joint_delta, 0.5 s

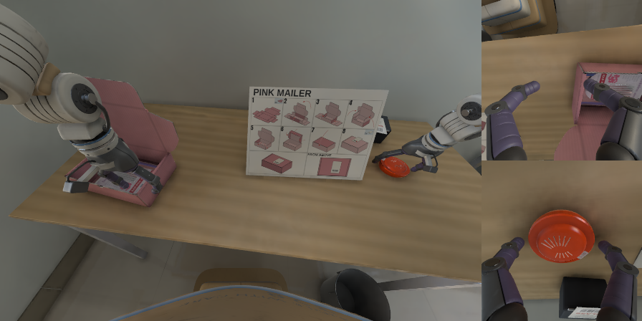R joints 102 52 -125 53 -57 15 26, 497 -579 25, 24 -8 -97, 31 95 0, 112, tips 0 -65 146, 0 64 147. L joints 131 37 -114 128 -72 24 78, 320 249 150, 0 0 -100, 18 98 0, 63, tips 0 40 140, 0 -40 141. Torso joints 437. Base. Head 0 49. Camera 105 -1 503, 65 0 -76, 0 -100 0

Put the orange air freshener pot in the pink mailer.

R490502503501509496502489t500506500i500495500 L500500500500500500500499i500500500 B500500500 E500500
